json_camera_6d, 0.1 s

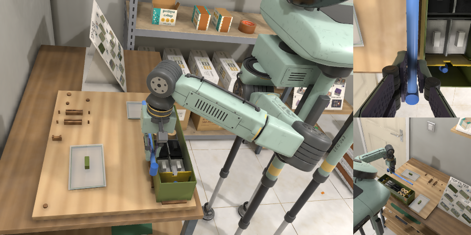R -69 96 829, -17 76 63, 97 1 25, 13. Base. Camera 779, 16 -76 -63
{"arm": {"position": [-0.069, 0.096, 0.829], "rotation": [-0.177, -0.651, 0.738, 0.969, 0.014, 0.245], "gripper": 0.013}, "base": [0.000, 0.000, 0.000]}

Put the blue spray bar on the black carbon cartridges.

{"arm": {"position": [-0.020, 0.093, 0.840], "rotation": [-0.177, -0.657, 0.733, 0.971, 0.005, 0.240], "gripper": 0.000}, "base": [0.000, 0.000, 0.000]}
